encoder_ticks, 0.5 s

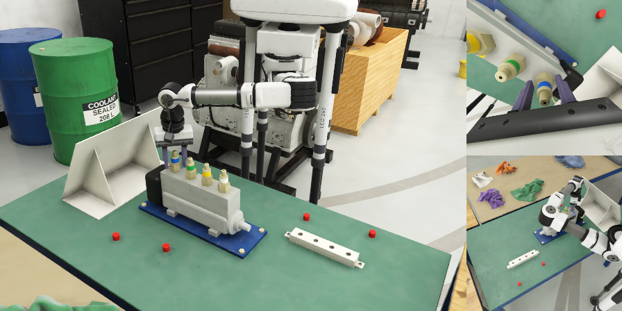R joints -25 104 91 109 77 84 -115, 644 -242 184, 0 -1 -100, 51 -86 0, 44. Torso joints 666. Base. Camera 1612 250 809, -83 -26 -48, -30 95 1
1769,3230,3081,3290,2922,3008,741,44,666,0,0,2048

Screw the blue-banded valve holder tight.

1772,3260,3105,3287,2898,2979,309,44,666,0,0,2048
